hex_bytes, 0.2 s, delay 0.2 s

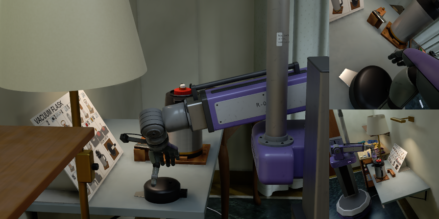R -41 625 1429, 0 100 0, 23 0 97, 93, tips 15 -25 115, 21 117 111, 4 119 114, -12 119 111, -29 114 88. Base. Camera 694, -1 28 96, 100 4 0

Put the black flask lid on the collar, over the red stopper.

8008008007F780580A000800800800800800800800800800800800800800800800800800800
